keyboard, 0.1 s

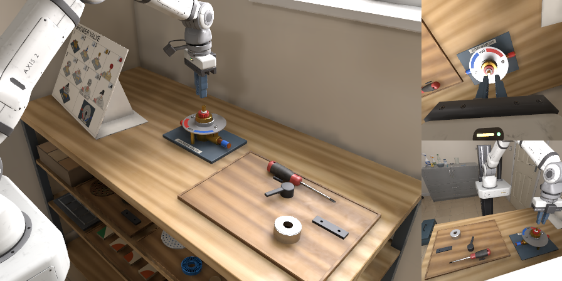R -32 474 1052, 2 100 3, -48 -2 88, 14. Base. Camera 639, 0 52 85, 100 1 0

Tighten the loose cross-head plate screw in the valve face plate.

> d3 s2 q10
